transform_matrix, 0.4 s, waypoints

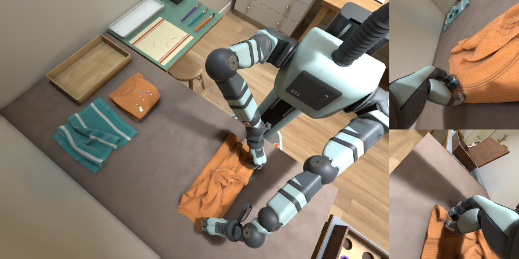R 360 14 795, 2 4 -100, 50 87 4, 9, tips 13 29 104, 18 50 105, 3 50 105, -10 46 102. L 677 5 795, 1 -3 -100, -51 86 -3, 20, tips 13 -23 105, 18 -56 106, 3 -56 106, -11 -56 102. Base. Camera 702 -131 1616, -33 -18 -93, -61 79 7
right matrix: -0.867 0.498 0.018 0.360 0.498 0.866 0.035 0.014 0.002 0.040 -0.999 0.795; gripper: 0.009; thumb: 0.013 0.029 0.104; index: 0.018 0.050 0.105; middle: 0.003 0.050 0.105; ring: -0.010 0.046 0.102
left matrix: -0.860 -0.511 0.013 0.677 -0.511 0.859 -0.028 0.005 0.003 -0.031 -1.000 0.795; gripper: 0.020; thumb: 0.013 -0.023 0.105; index: 0.018 -0.056 0.106; middle: 0.003 -0.056 0.106; ring: -0.011 -0.056 0.102
base: 0.000 0.000 0.000

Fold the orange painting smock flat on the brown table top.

right matrix: -0.868 0.497 0.013 0.359 0.497 0.867 0.031 0.013 0.004 0.033 -0.999 0.798; gripper: 0.021; thumb: 0.013 0.022 0.105; index: 0.018 0.058 0.106; middle: 0.003 0.058 0.106; ring: -0.010 0.058 0.102
left matrix: -0.860 -0.510 0.012 0.677 -0.510 0.860 -0.030 0.004 0.005 -0.032 -0.999 0.790; thumb: 0.012 -0.024 0.105; index: 0.018 -0.057 0.106; middle: 0.003 -0.057 0.106; ring: -0.011 -0.057 0.102
